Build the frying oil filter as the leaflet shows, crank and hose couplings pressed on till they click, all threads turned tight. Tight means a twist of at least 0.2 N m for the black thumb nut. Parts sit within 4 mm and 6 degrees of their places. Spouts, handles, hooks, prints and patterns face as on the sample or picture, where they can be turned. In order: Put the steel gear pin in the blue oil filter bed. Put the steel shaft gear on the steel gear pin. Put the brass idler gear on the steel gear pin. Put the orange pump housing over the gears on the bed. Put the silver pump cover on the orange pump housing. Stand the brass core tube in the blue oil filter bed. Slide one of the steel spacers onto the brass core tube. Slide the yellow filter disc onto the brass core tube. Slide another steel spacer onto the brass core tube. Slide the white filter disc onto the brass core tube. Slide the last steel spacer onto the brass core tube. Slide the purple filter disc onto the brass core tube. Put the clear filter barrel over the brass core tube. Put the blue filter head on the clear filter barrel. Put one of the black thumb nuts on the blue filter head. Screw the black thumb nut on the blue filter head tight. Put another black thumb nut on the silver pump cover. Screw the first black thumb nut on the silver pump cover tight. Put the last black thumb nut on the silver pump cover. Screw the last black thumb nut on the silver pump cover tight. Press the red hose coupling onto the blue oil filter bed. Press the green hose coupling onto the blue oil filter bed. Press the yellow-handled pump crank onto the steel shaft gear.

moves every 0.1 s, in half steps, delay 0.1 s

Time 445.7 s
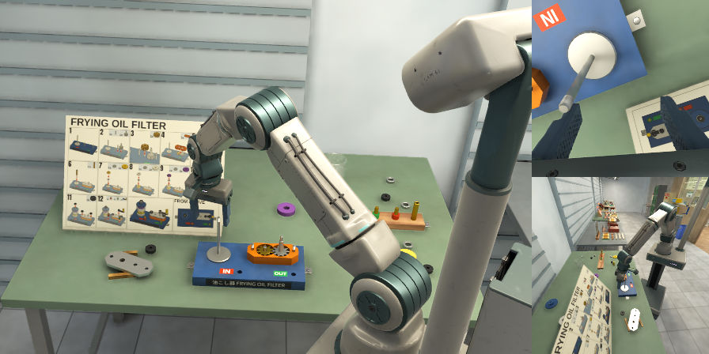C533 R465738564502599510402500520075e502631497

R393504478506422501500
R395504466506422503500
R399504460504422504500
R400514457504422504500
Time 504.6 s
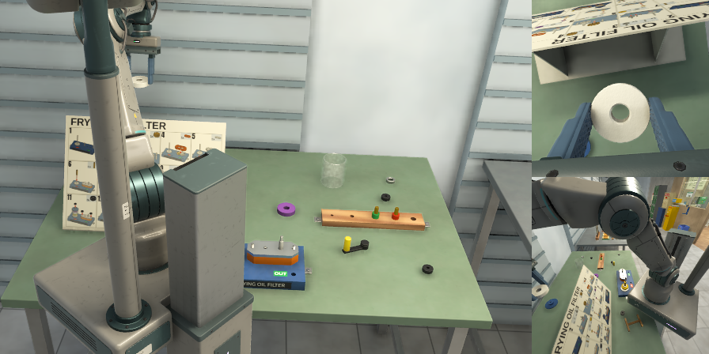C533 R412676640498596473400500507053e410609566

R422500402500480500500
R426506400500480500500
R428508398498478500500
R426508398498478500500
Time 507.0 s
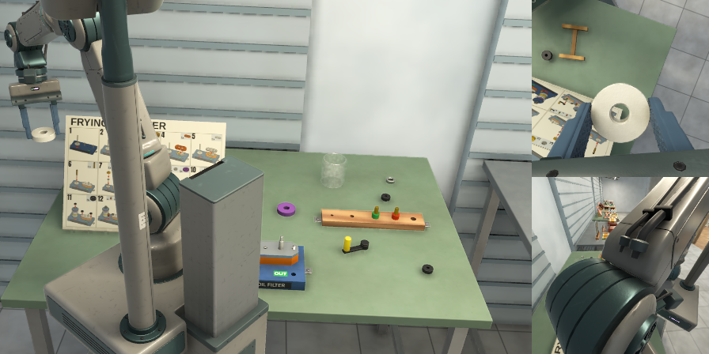C533 R374681565511596474408500460053e426593518

B454500509
B449499510
B445499511
B442499510
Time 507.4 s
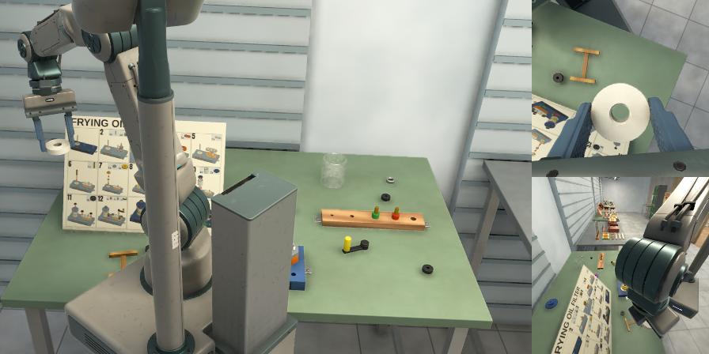C533 R388681548511596475409500458053e442593503

B439500510
B435499511
B432499513
B431499514
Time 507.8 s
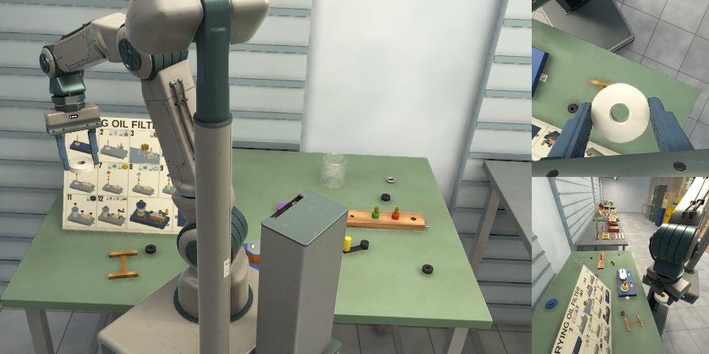C533 R405681531512596475411500455053e457593489

B429499512
B428499513
B427499513
B427499513
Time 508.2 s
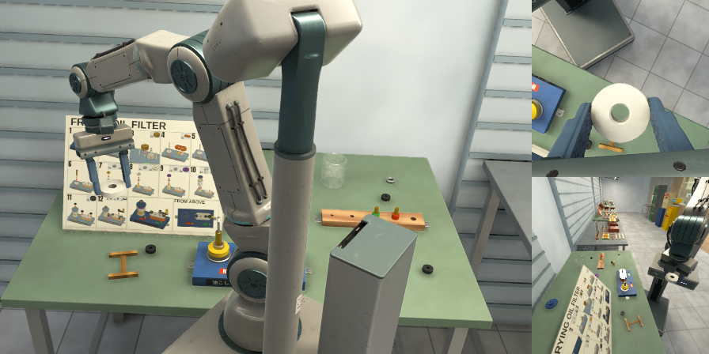C533 R430681506513596476413500451053e488593464

B427499513
B427499513
B428499514
B430499513
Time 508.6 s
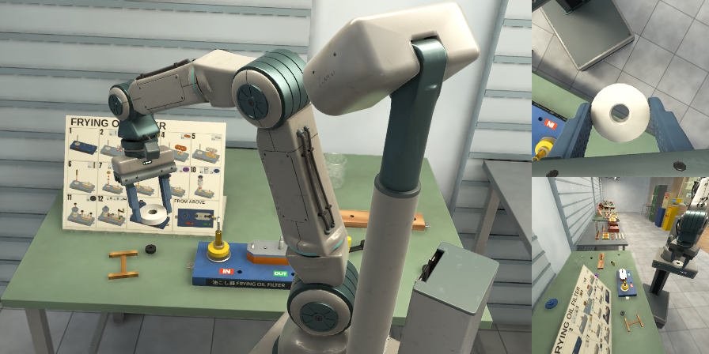C533 R452681487514596476415500448053e507593449

B433499512
B435499511
B438499511
B441499511
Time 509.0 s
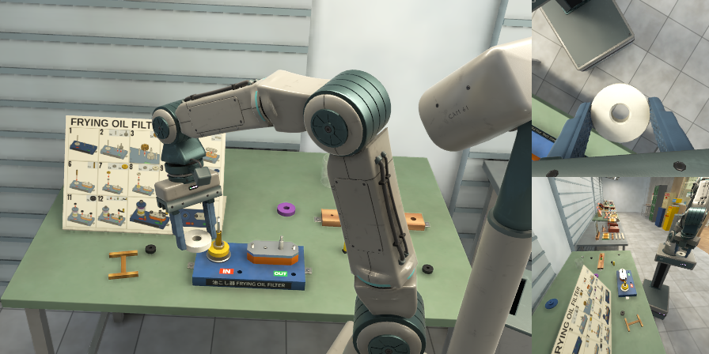C533 R475681467515596477417500444053e532593432

B444499510
B448499509
B453500508
B458500507
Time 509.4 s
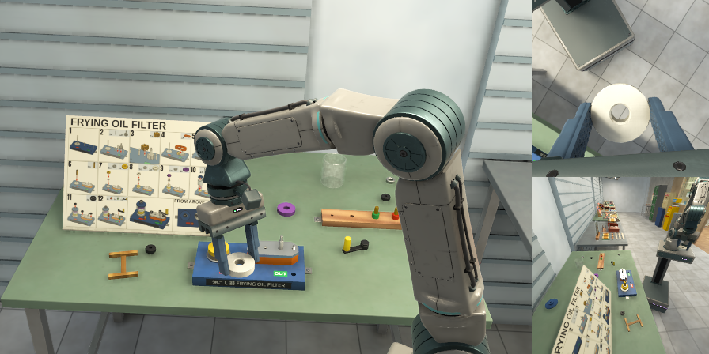C533 R497680450516596477419500441053e557593415

B463500507
B468500507
R500500500 B473500505
B478500504
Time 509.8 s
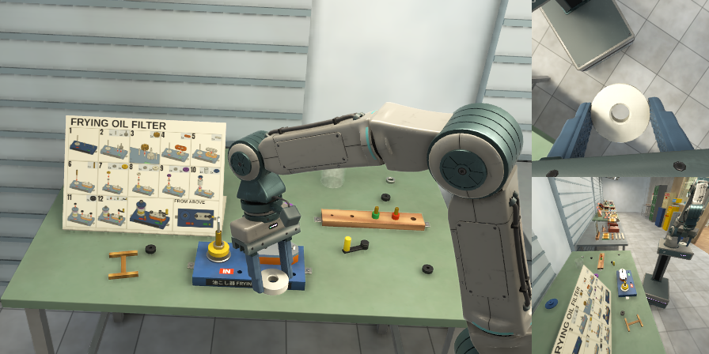C533 R510680441516596478420500440053e570593408

B484500503
B490500503
hold
B504500496
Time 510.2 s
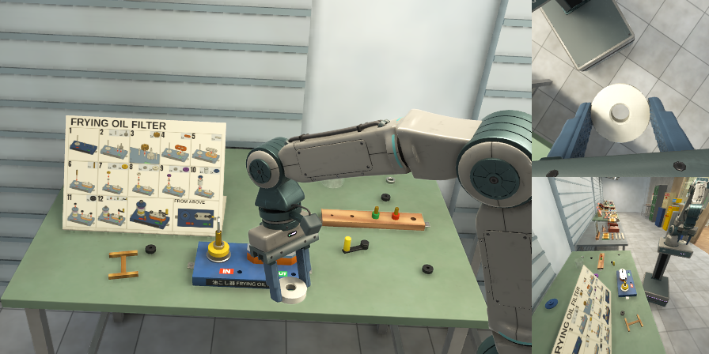C533 R515680437516596478420500440053e574593405

B513500487
B522499475
B531499464
B539498455
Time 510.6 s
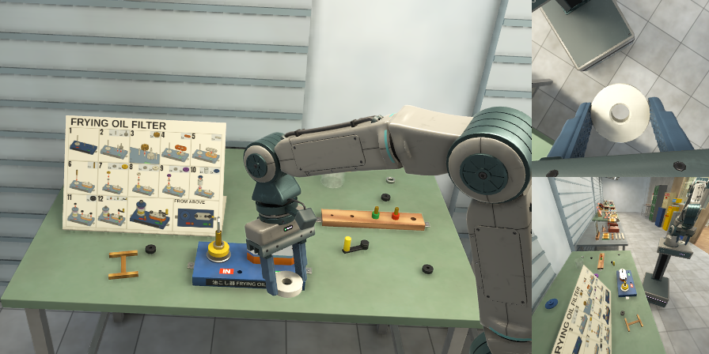C533 R512680446515596477417500444053e567593412

R498500504 B547498448
B554497440
R500502504 B559496433
B563496427
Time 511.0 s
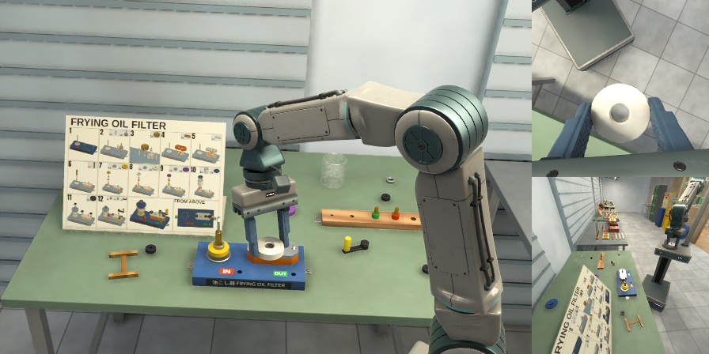C533 R505680469512596475410500456053e556593427

B566495425
B568495423
B568495422
B567495424
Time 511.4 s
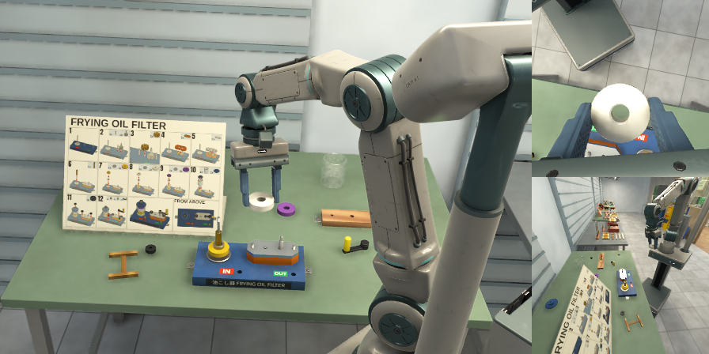C533 R502681514505596473402500481053e540593463

B565495426
B562495430
B558496436
B552497443
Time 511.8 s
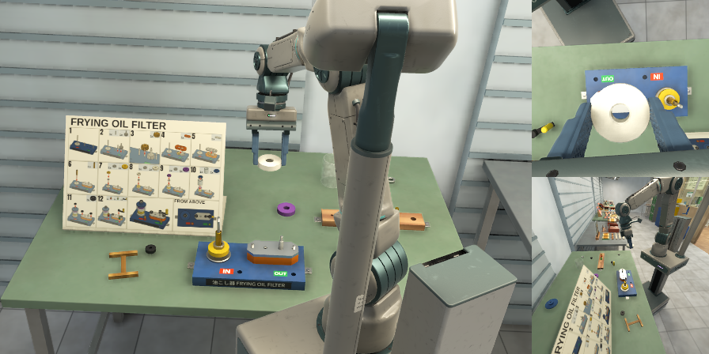C533 R508681547499596472400500501053e535593486

B544497451
B536498458
R500498496 B528498468
B520499480
